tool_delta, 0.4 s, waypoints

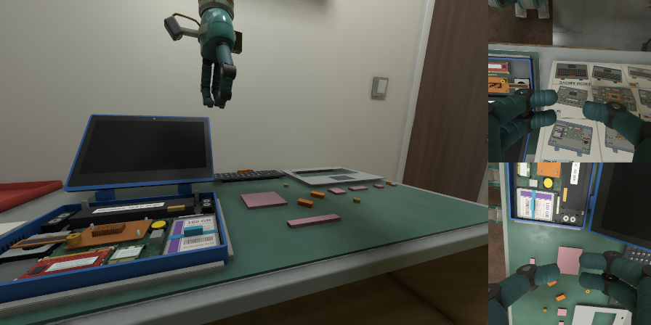R -49 -48 322, -1 100 0, -42 -1 91, 18, tips 0 -18 130, 12 17 130, -12 17 131. L -400 -85 84, -1 100 0, -97 -1 -25, 24, tips 0 22 129, 12 -20 131, -12 -20 130. Base. Camera 163, 0 18 98, 100 0 0

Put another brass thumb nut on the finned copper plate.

R364528587501499525501t500500500i500500500m500500501 L500500500500500500499t500501500i500500500m500500500 B500500500
